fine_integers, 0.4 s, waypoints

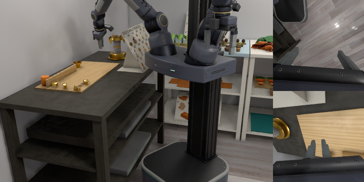R 229 -564 171, -19 -27 -94, 80 51 -31, 16. L 311 439 328, 0 0 -100, 9 100 0, 110. Base. Camera 1226 1123 581, -57 -74 -35, -79 61 -3
22936,-56373,17089,-14499,-26904,5151,1591,31122,43939,32797,-1435,-31338,-3,11000,0,0,0

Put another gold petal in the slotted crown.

33016,-47162,14433,-20900,-22991,7248,1591,31096,43986,32799,-1435,-31328,26,11000,-9,-7,2
